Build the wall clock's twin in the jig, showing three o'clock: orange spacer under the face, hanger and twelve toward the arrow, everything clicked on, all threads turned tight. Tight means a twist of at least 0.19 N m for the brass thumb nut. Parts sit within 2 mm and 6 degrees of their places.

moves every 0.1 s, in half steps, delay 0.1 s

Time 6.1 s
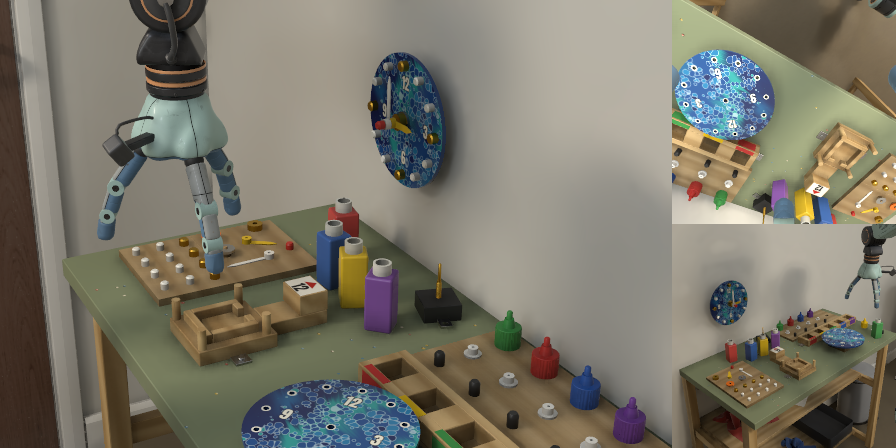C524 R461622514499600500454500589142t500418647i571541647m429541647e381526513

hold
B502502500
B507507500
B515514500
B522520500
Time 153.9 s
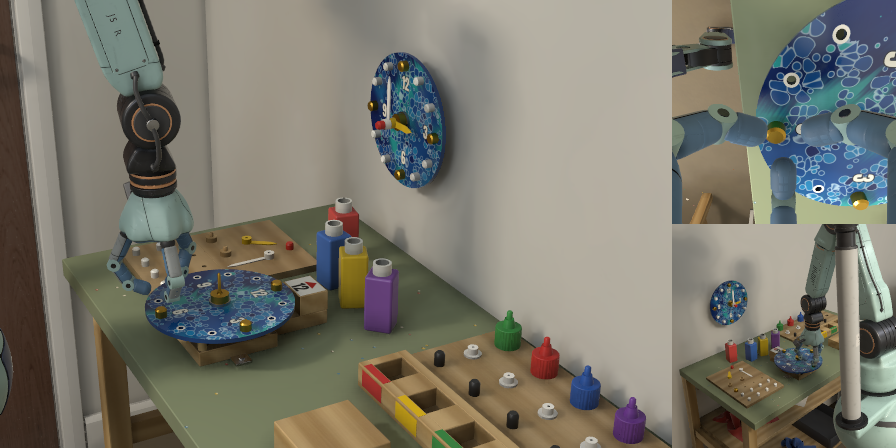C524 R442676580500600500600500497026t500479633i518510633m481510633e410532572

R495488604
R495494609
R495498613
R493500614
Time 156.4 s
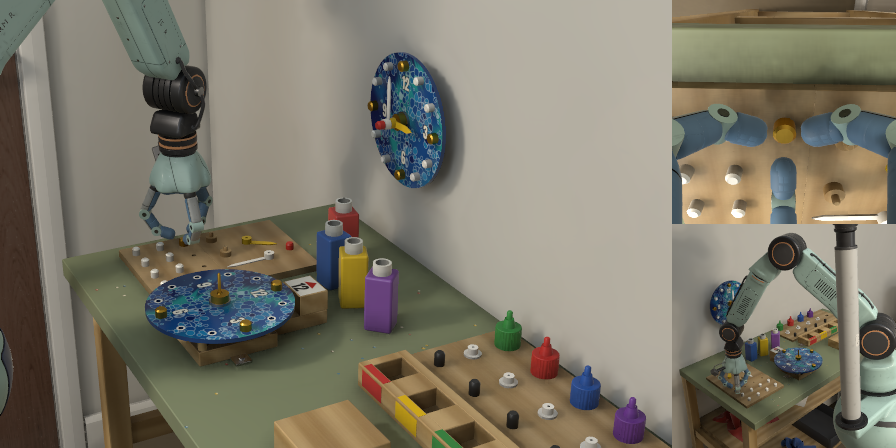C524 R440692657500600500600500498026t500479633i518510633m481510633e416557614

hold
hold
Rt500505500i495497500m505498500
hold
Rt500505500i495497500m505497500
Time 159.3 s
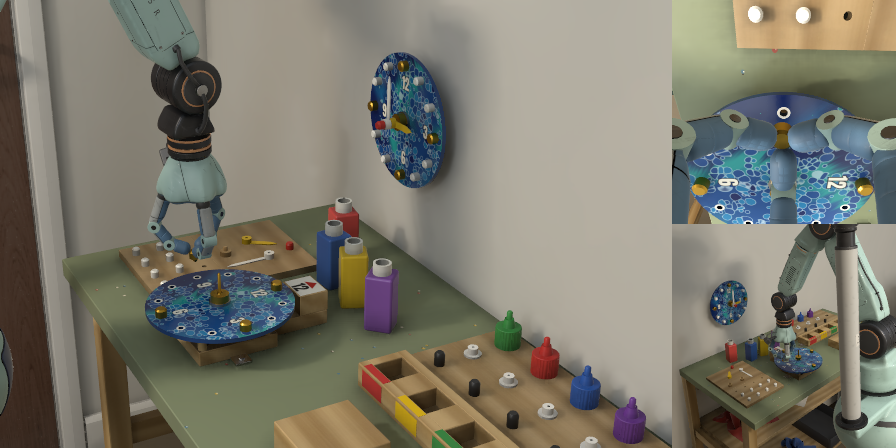C524 R451674606500600500600500498010t500486633i510506633m489506633e414536582

R500500500
hold
Rt500508494i491495493m509494492
R502508499t500514490i484491486m516490486
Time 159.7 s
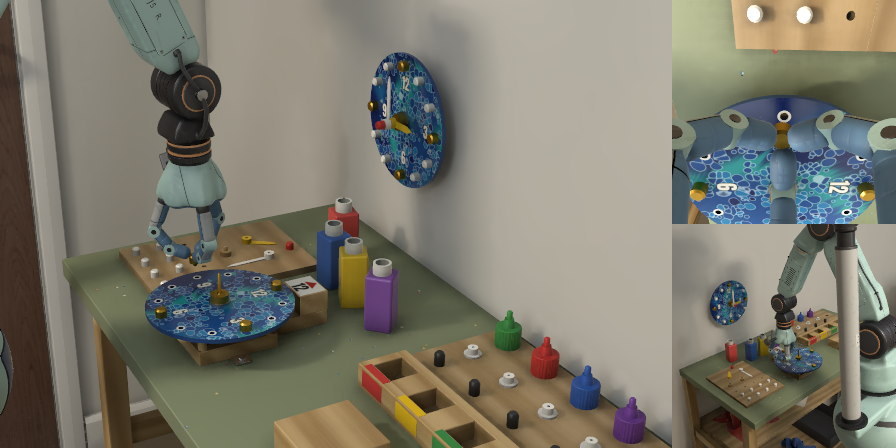C524 R451675606500600500600500498010t500486633i511506633m489506633e415537582

R503516498t500516488i481489483m519489483
R503520498t500516487i481489482m519488482
R502518499i480488482m520488482
R500514500t500517486i480488481m521488481
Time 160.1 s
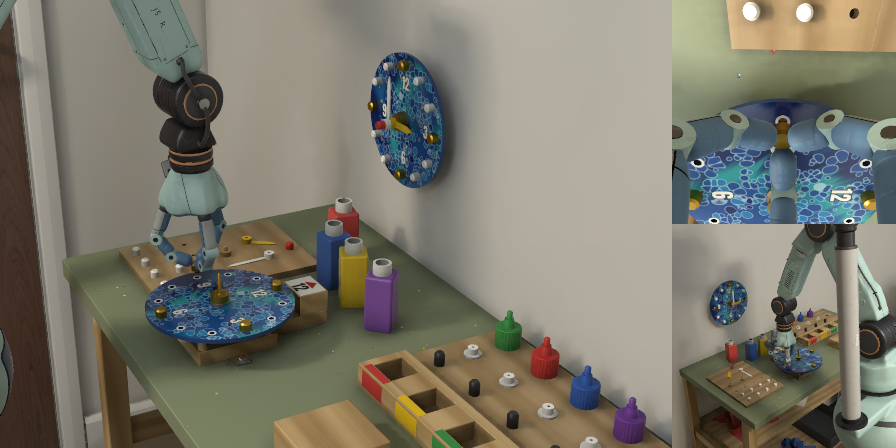C524 R452678606500600500600500498010t500486633i511506633m489506633e417538583

R501508502i479488480m521488480
R501506502
R498504501t500518485i478487479m522487479
R497502499
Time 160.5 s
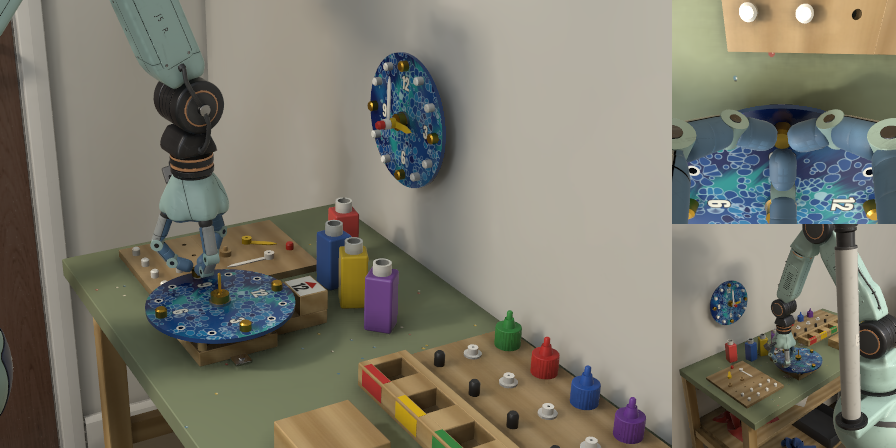C524 R452680606500600500600500498010t500486633i511506633m489506633e418540585

R498502497
R501502497
R502504496
R506506494
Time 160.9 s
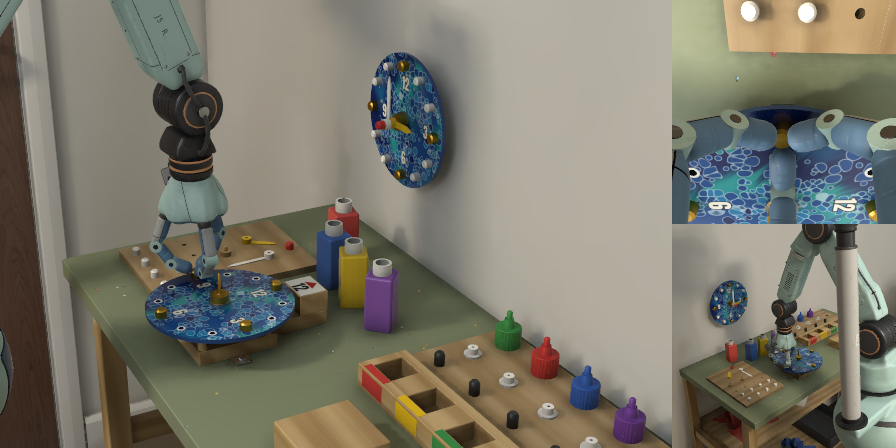C524 R451680606500600500600500498010t500486633i511505633m489506633e419540585

R506508490t500520483i477487477m523487477
R507514489t500522481i475486474m525485474
R507520489i473486472m526486472
R507526489i472486471m526486471
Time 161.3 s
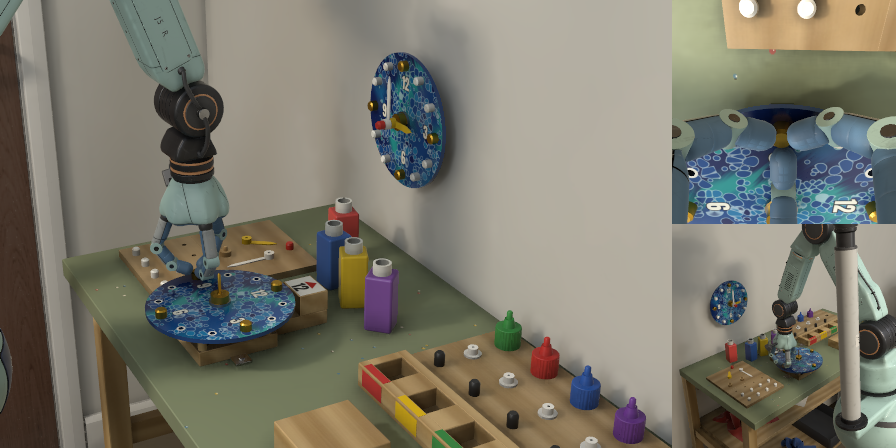C524 R452681605500600500600500497010t500485633i512504632m490506632e419540584

R505532488m526485471
Ri471486470
R506528490
R502516492t500525481m527485471
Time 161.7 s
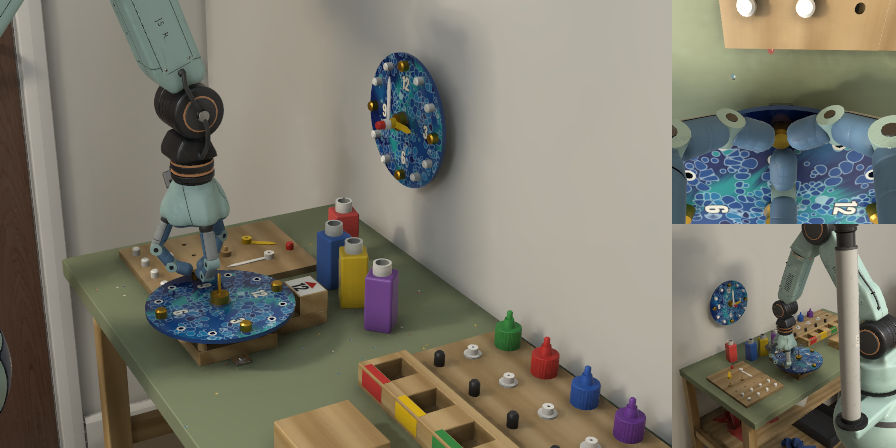C524 R452681605500600501600500497011t500484631i513504631m490505631e420541585

R502504495i470486469m527485470
R500498500
R499494503t500525479i470486467m527484468
R499494503
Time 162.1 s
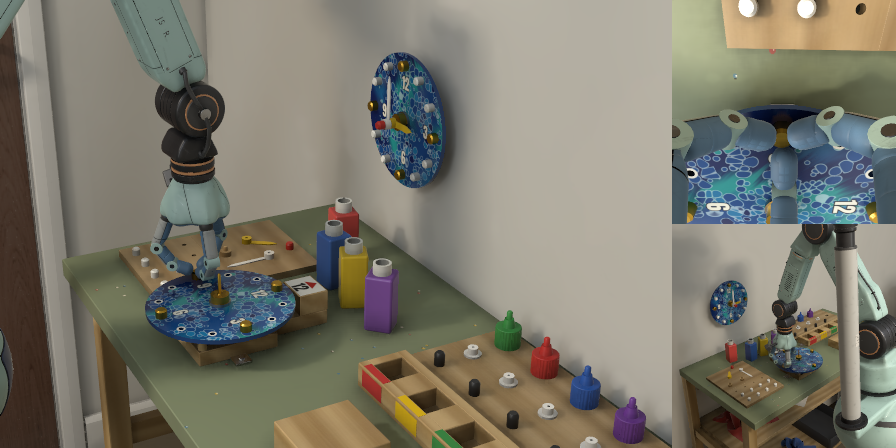C524 R452681605500600500600500497010t500486633i512505633m490506632e419540584

Rt500523480i471485468m527484468
Rt500520484i474487474m524486474
Rt500518486i476488478m522487478
Rt500520483i474487473m524485473
R498502501i474487474m524486474
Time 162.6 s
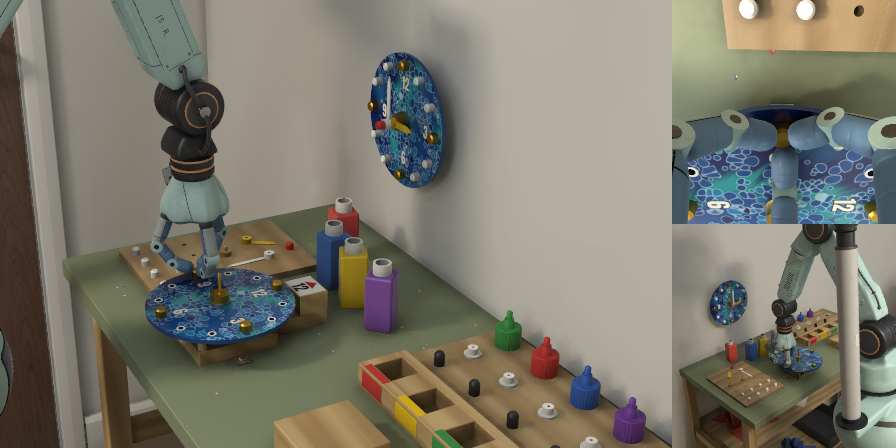C524 R452680605500600500600500498010t500486633i512505633m490506633e419540584

R499504503t500514489i480490483m518489483
R499504503t500505497i493496495m507496495
Rt500499500i501500500m499500500
Rt500497500i503502500m497502500
Rt500495500i505503500m495503500
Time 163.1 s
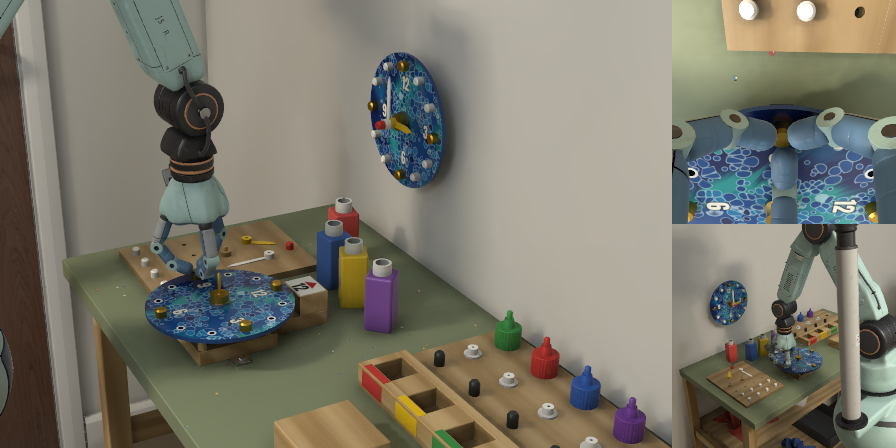C524 R452681606500600500600500498010t500486633i512505633m490506633e419540585

Rt500493500i506505500m492505500
Rm494503500
Rt500498499
hold
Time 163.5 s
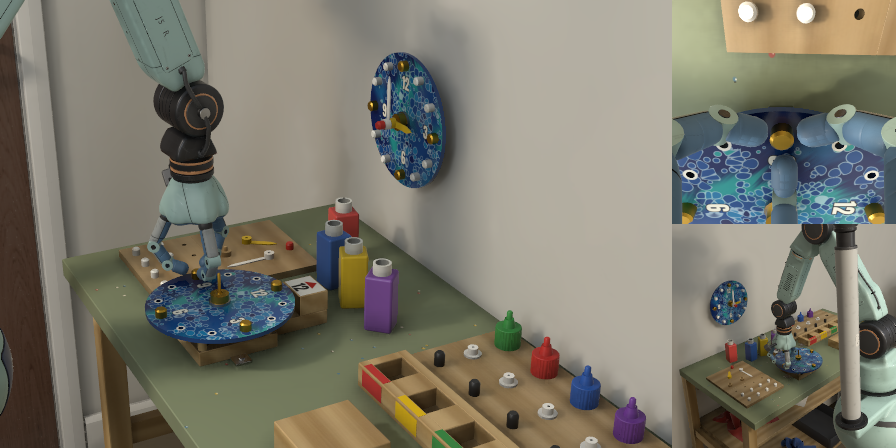C524 R452681606500600500600500498022t500480633i517508633m484510632e419540585

hold
R500498500
R500488500
R500478500i499500500m501500500
R498478505500506500500t500504498i494498497m505497497
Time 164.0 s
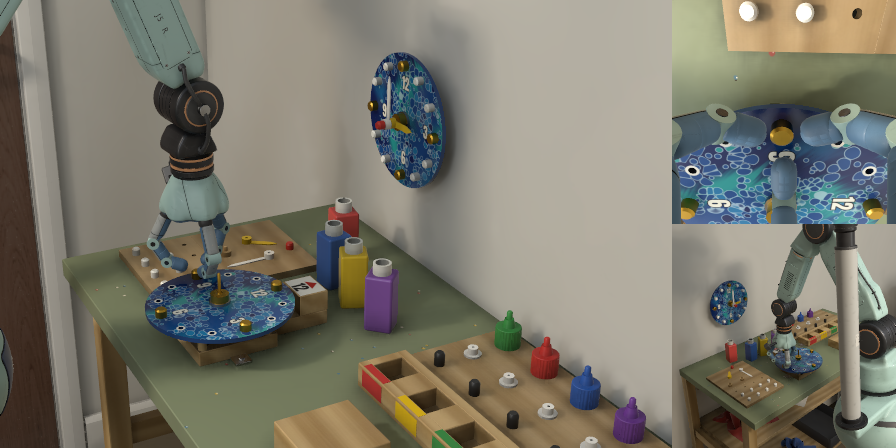C524 R452679606500600500600500497026t500479632i519510633m482511633e418540584

R496484514500514500500t500501500i499500499m501500499
R494492522500520500500t500505498i494496496m506496496
R491496526500528500500t500499501i501500501m499500501
R491498526500534500500t500503499i495497498m504497498
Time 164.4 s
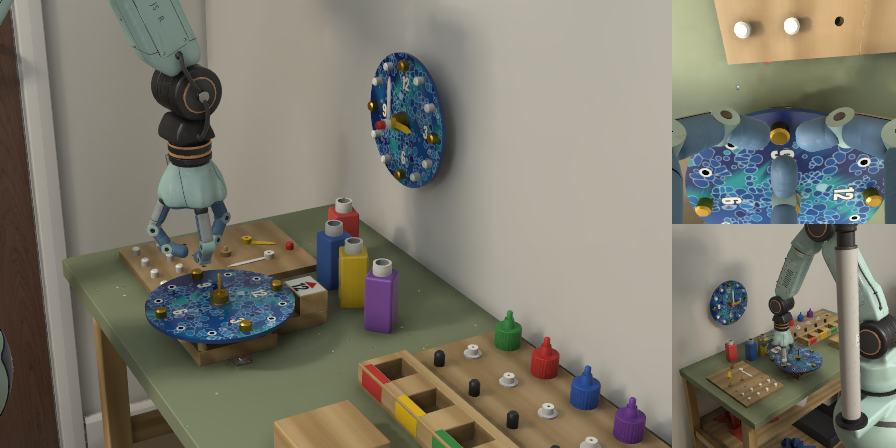C524 R451676609500600500599500486017t500482631i514508630m486508630e415538584

R492500527501536502500t500499502i503502503m497502503
R492502527501536502500
R492504527500536500500i503502502m497502502
R491504526500538500500
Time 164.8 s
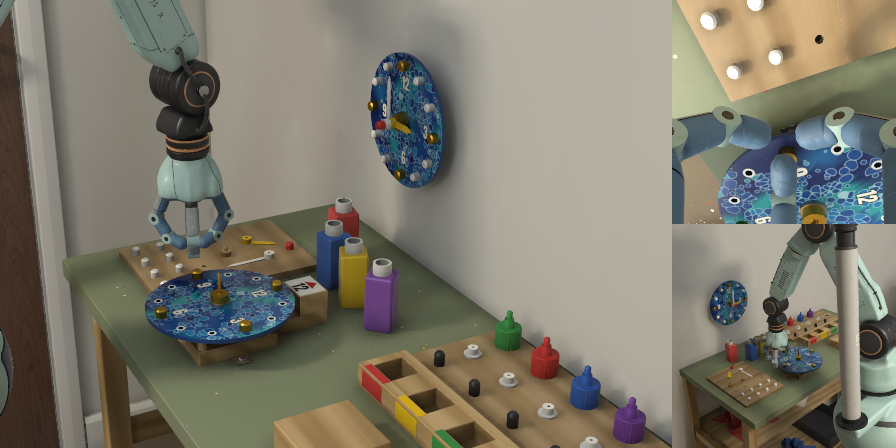C524 R449676615500600500591500460020t500482633i516509632m484509632e415539587

R491506526500538500500
R494508526500536500500
R494512526500532500500
R494520522502526499500
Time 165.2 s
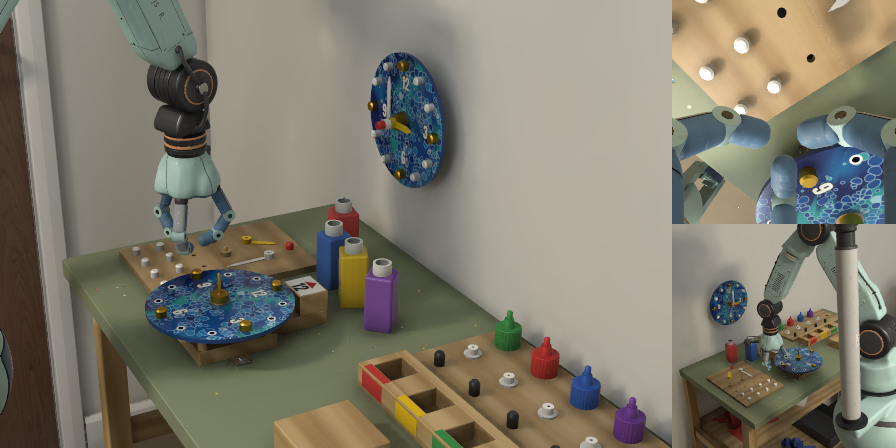C524 R448678621500600499577500436021t500481633i516509633m483510633e415540590

R494526517502518499500
R497530511
R499530503501502502500
R500520500
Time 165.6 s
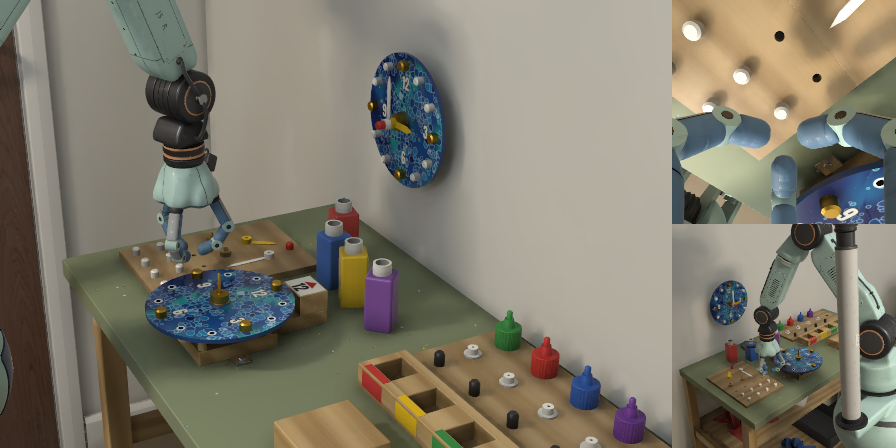C524 R447683624500600500570500428021t500481633i516509633m483510633e417544594

hold
hold
hold
R499508498
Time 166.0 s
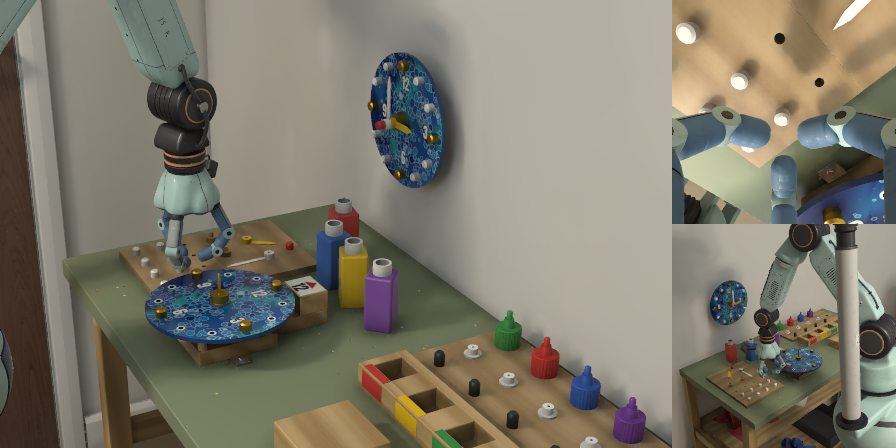C524 R447685624500600500569500428021t500481633i516509633m483510633e419545595

R498518497
R499526498
R497530499
R497526499
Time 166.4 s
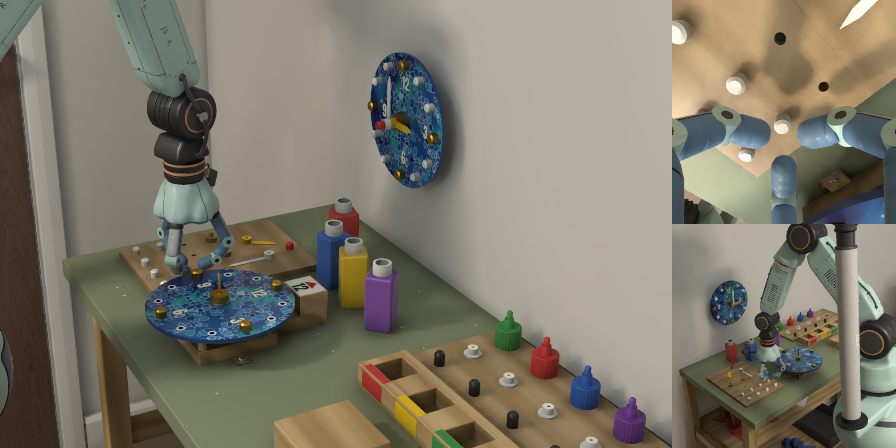C524 R446689623499600500569500428021t500481633i516509633m483510633e421547597

R500518500
hold
R500502500
Rt500506500i496498500m504498500
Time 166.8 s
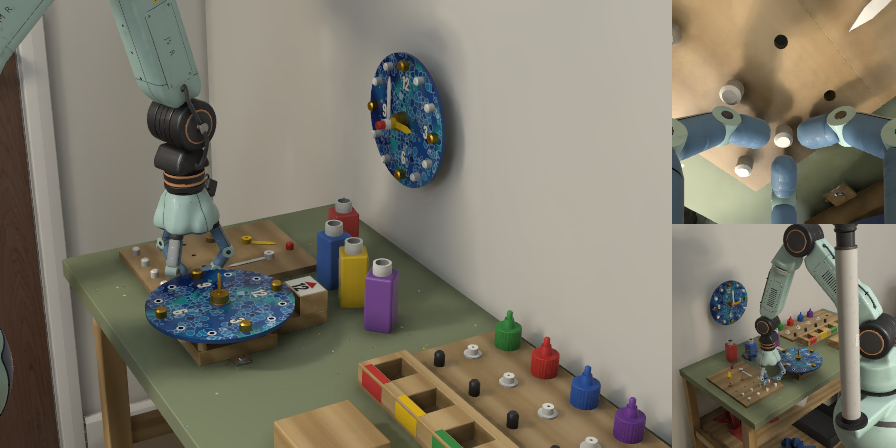C524 R446693623499600500569500428021t500481633i516509633m483510633e423550599

hold
Rt500505500i496498500m504498500
Rt500505500i496497500m504497500
Rt500504500i496497500m504497500
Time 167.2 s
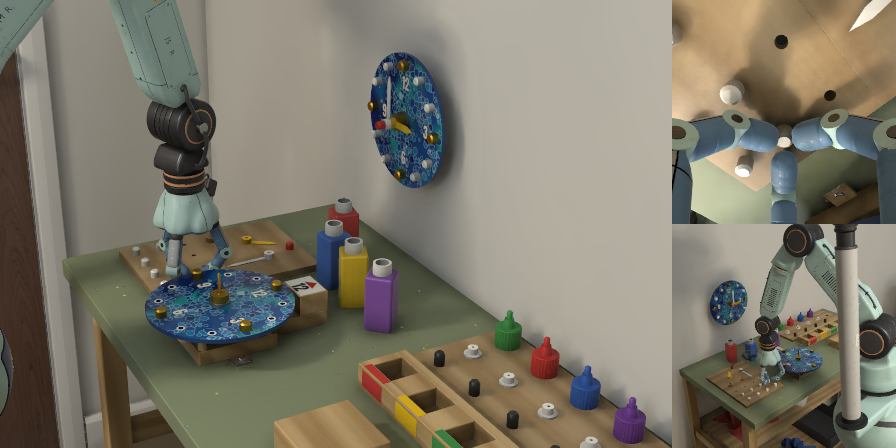C524 R446693623500600500569500428012t500487633i513507633m487508633e423550599

Rt500499500i495497500m504497500
Ri500500499m505498500
Rt500501499i499500499m501500499
Rt500505497i495497496m505498496
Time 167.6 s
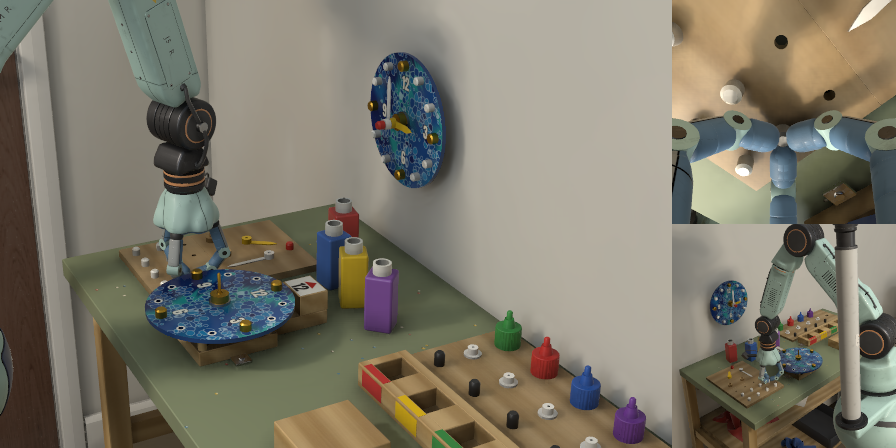C524 R446692623500600500569500428007t500488633i510505633m491505633e422550599

hold
R500500500t500505497i494496496m505497496
R500490500t500506497i493496496
R502474499i492496495m506496495
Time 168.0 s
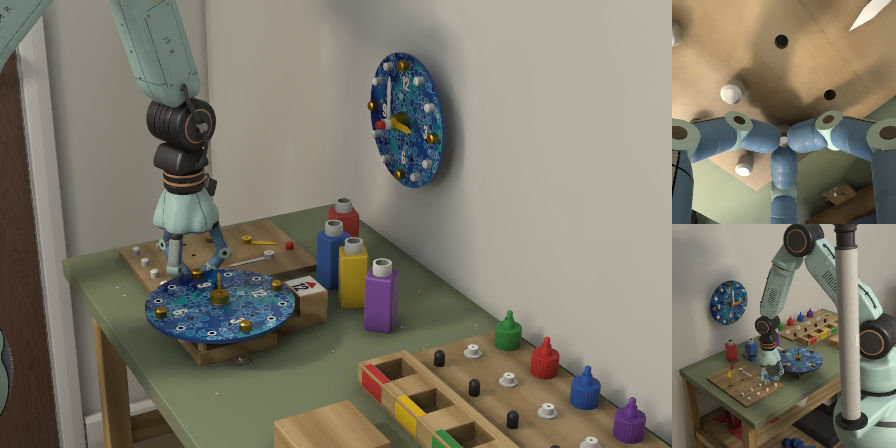C524 R446692623500600500569500428006t500489633i510505633m491505633e422550599

R508452493t500507496i491495494m507495494
R516436484m508495494
R533428465
R551430448
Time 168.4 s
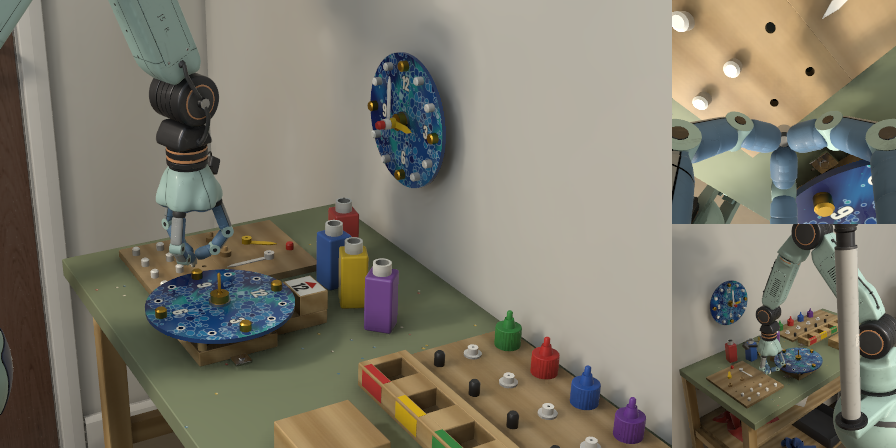C524 R448683622500600500569500428006t500489633i510506633m491505633e418544593

R565442436t500507495i490495493m509495493
R572454429t500508494i489494491m510494492
R576468427497500499500t500509494i488493491m511494492
R578480423
